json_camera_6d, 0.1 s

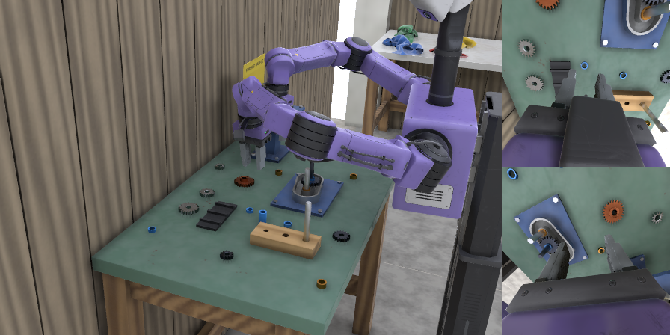R 64 -100 1719, -8 93 35, -81 -27 52, 61. L 7 -14 1608, 5 85 52, 86 23 -46, 36. Base. Camera 807, 2 -91 -42
{"right": {"position": [0.064, -0.100, 1.719], "rotation": [-0.579, 0.243, -0.778, -0.811, -0.266, 0.521], "gripper": 0.061}, "left": {"position": [0.007, -0.014, 1.608], "rotation": [0.514, -0.472, 0.716, 0.856, 0.230, -0.463], "gripper": 0.036}, "base": [0.000, 0.000, 0.000]}

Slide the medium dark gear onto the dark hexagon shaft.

{"right": {"position": [0.116, -0.070, 1.677], "rotation": [-0.596, 0.254, -0.762, -0.801, -0.263, 0.538], "gripper": 0.061}, "left": {"position": [-0.053, -0.001, 1.578], "rotation": [0.322, -0.544, 0.775, 0.946, 0.155, -0.285], "gripper": 0.036}, "base": [0.000, 0.000, 0.000]}
